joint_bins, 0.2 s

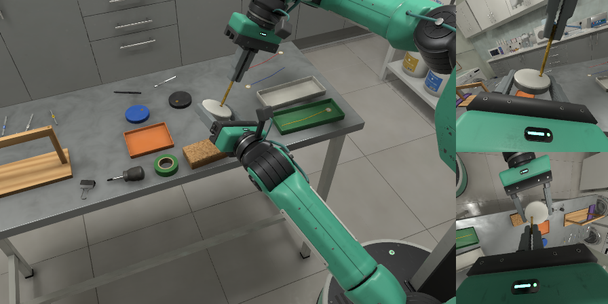R joints 49 79 -24 129 -96 91 -51, 486 -392 1123, 47 9 -88, 88 7 47, 5. L joints 48 -11 -62 80 -119 21 -48, 540 -380 1051, 20 -98 0, -87 -18 -46, 69. Torso joints 633. Camera 754 255 1646, -24 -63 -74, -93 37 0

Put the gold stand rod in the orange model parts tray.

132 131 132 127 135 132 127 0 128 128 128 128 128 128 128 138 128
